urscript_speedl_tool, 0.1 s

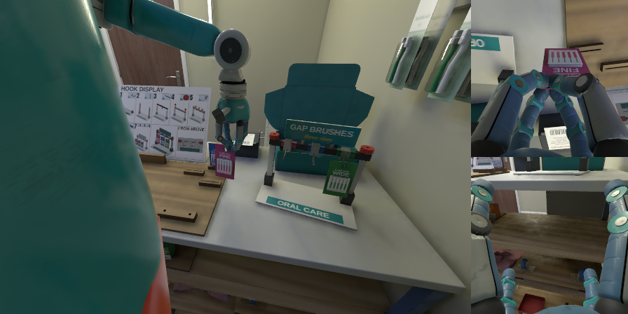R 223 411 -20, -7 -5 100, 68 73 9, 126, tips 0 -73 123, 72 0 123, 0 72 123, -72 0 123. L -8 206 407, -2 100 0, -88 -2 -47, 0, tips 0 6 121, 7 0 122, 0 -6 123, -7 0 122. Base. Head 57 30. Camera 1226, 0 50 86, 100 0 0

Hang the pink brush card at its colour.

speedl(in_tool([0.000, 0.000, 0.000, 0.00, 0.00, 0.00]), a=5) # right
rq_move(0) # right
set_thumb([0.000, 0.000, 0.000]) # right
set_index([0.000, 0.000, 0.000]) # right
set_middle([0.000, 0.000, 0.000]) # right
set_ring([0.000, 0.000, 0.000]) # right
speedl(in_tool([0.213, -0.140, -0.037, 0.00, -0.01, 0.22]), a=5) # left
rq_move(255) # left
set_thumb([0.000, 0.000, 0.000]) # left
set_index([0.000, 0.000, 0.000]) # left
set_middle([0.000, 0.000, 0.000]) # left
set_ring([0.000, 0.000, 0.000]) # left
set_base([0.000, 0.000, 0.00])
set_head([0.00, 0.00])
